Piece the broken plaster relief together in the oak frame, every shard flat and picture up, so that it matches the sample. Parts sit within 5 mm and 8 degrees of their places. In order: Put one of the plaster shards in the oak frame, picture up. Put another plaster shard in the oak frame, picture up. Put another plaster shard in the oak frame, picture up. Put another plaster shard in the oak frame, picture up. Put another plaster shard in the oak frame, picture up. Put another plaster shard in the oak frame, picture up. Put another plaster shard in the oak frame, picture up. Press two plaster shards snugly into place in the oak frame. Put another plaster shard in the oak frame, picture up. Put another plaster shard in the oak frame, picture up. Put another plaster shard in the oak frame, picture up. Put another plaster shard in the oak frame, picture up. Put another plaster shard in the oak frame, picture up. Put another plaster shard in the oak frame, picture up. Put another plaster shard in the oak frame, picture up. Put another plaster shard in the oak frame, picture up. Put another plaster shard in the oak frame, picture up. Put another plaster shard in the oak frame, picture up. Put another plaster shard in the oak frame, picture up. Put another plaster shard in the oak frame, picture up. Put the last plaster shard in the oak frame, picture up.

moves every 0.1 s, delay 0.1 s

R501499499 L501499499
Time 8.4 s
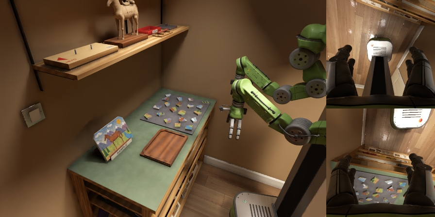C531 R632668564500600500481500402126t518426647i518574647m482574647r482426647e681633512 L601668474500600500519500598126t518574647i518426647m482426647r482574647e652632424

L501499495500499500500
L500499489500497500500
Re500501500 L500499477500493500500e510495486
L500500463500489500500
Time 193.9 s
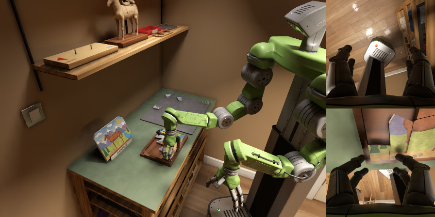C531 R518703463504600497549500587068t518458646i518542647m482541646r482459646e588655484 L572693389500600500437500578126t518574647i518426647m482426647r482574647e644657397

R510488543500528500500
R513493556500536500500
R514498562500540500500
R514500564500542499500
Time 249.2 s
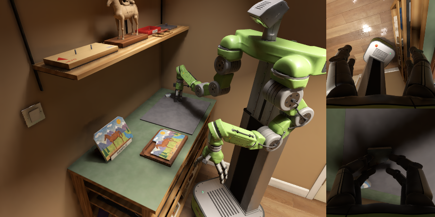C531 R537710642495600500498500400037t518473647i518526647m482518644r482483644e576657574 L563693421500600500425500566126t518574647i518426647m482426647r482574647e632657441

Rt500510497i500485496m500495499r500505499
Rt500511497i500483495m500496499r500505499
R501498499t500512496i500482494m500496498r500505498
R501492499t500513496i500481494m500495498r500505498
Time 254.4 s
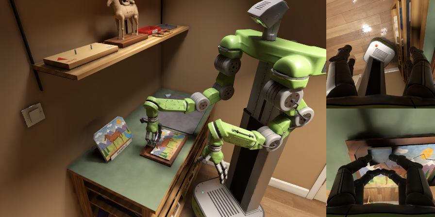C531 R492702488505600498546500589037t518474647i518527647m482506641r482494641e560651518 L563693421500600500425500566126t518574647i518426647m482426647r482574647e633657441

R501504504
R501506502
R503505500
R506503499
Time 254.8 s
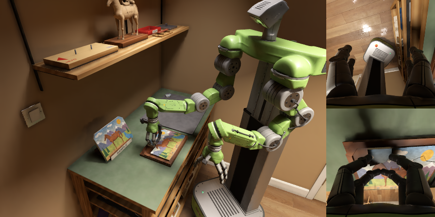C531 R493705489505600498546500589037t518474647i518527647m482506641r482494641e561652519 L563693421500600500425500566126t518574647i518426647m482426647r482574647e633657441

R505501499
R503501500500499500500
R501502500
R501504500
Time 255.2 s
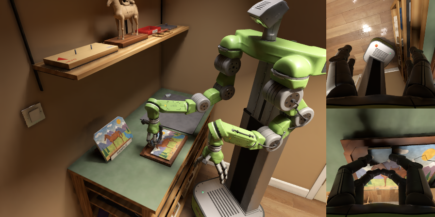C531 R494706488505600498545500589037t519474647i518527647m482506641r482494641e562652519 L563693421500600500425500566126t518574647i518426647m482426647r482574647e633657441

R501503501
R501502501
R501501501
R500501501
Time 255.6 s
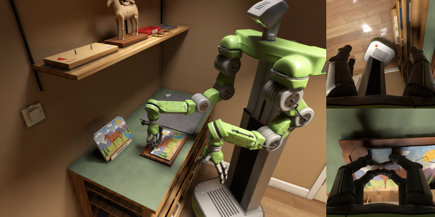C531 R494707489505600498545500589037t518474647i518527647m482506641r482494641e562653519 L563693421500600500425500566126t518574647i518426647m482426647r482574647e633657441

hold
Re501495501
R501499501
hold
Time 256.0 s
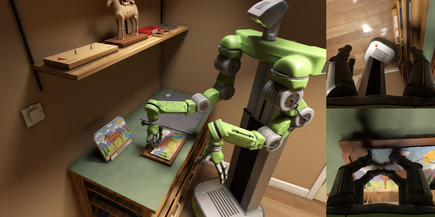C531 R494707489505600498545500589037t518474647i518526647m482506641r482494641e562652519 L563693421500600500425500566126t518574647i518426647m482426647r482574647e633657441

Rt500519493
Rt500512496i500482494m500504501r500496501
R501498501t500497499i500500499m500521505r500479505
Rt500487500i500512500m500532506r500468506
R501497501t500485500i500515500m500530505r500470505
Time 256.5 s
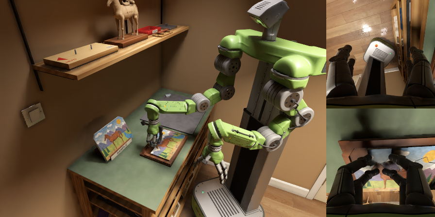C531 R494707489505600498545500589041t518470646i518527646m482522645r482478645e562652519 L563693421500600500425500566126t518574647i518426647m482426647r482574647e633657441

R501496500
R501494500t500496500i500507500m500508500r500492500
R501489502500501500500
R502485509
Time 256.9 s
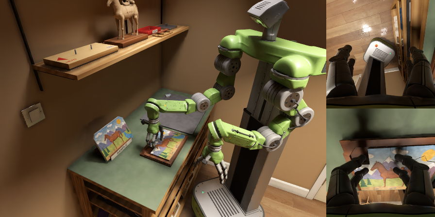C531 R494704489505600498546500589065t518459646i518540647m482540647r482460647e562651519 L563693421500600500425500566126t518574647i518426647m482426647r482574647e633657441

R505485527500504500500
R507488545500506500500
R509493558500508500500
R509498565500509499500
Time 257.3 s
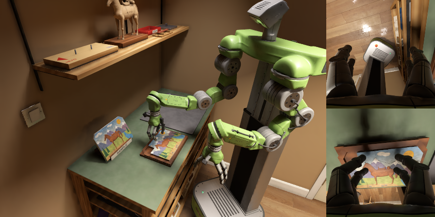C531 R496699506504600497553501585065t518459646i518540647m482541647r482460647e567650526 L563693421500600500425500566126t518574647i518426647m482426647r482574647e633657441

R510500567500510499500
R510500567501510499500
R510500567501509500500
R509500567501509500500
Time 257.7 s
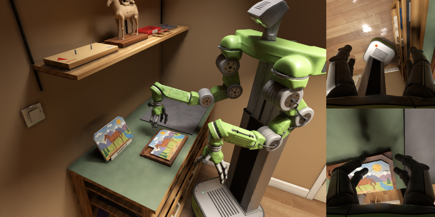C531 R499699534504600496564501577065t518459646i518540647m482541647r482460647e573651534 L563693421500600500425500566126t518574647i518426647m482426647r482574647e632657441

R510500566501509499500
R511500567501510499500
R512500567501510500500
R512500567501509500500
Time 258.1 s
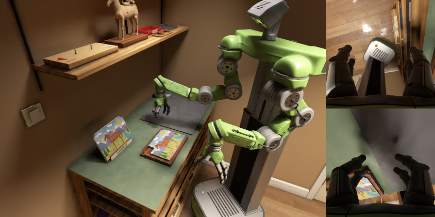C531 R503699562504600495574501567065t518459646i518540647m482541647r482460647e573650541 L563693421500600500425500566126t518574647i518426647m482426647r482574647e632657441

R512499567502509500500
R512499567502510500500
R512499566501510500500
R512500567501509500500
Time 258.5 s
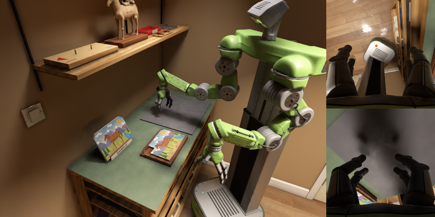C531 R508699590503600495583500556065t518459646i518540647m482541647r482460647e569648552 L563693421500600500425500566126t518574647i518426647m482426647r482574647e632657441

R513499567501509500500
R513499567501509500500
R512499567501510500500
R512499567502510500500
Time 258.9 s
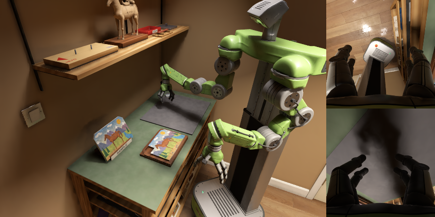C531 R512700619503600494590500544065t518459646i518540647m482541647r482460647e564643568 L563693421500600500425500566126t518574647i518426647m482426647r482574647e632657441

R512498566502509501500
R512498564502509501500
R511500558502509501500
R510503549502507501500
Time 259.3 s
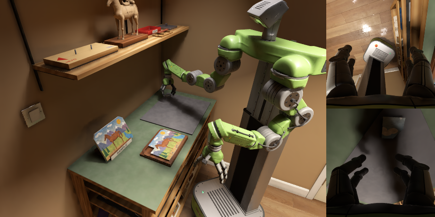C531 R516700646502600494595500532065t518459646i518540647m482541647r482460647e560635586 L563693422500600500425500566126t518574647i518426647m482426647r482574647e632657441

R507509533501505501500
R504513519
R502512509502501500500
R501507503
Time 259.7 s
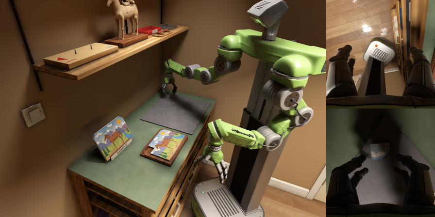C531 R518705656502600494596500527065t518459646i518540647m482541647r482460647e558631595 L563693422500600500425500566126t518574647i518426647m482426647r482574647e632657441

R500504500
R501503499
R501502500
hold
